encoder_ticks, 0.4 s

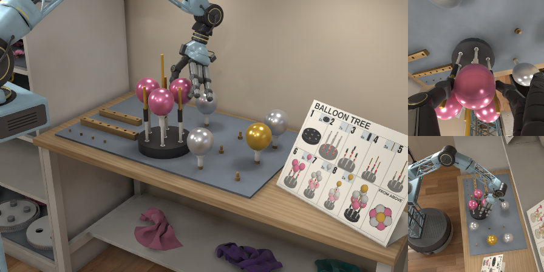R joints -10 59 -24 72 22 79 83, 770 -26 223, -42 7 -91, -18 -98 0, 83, tips 0 -57 175, 30 120 161, 0 50 178, -30 120 161. Torso joints 610. Camera -535 -1323 910, 67 61 -43, 68 -74 0
1931,2718,1773,2872,2298,2942,2996,83,0,-57,175,30,120,161,0,50,178,-30,120,161,610

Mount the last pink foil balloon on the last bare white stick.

1931,2718,1773,2872,2298,2943,2996,86,0,-59,175,30,121,161,0,52,178,-30,120,161,610
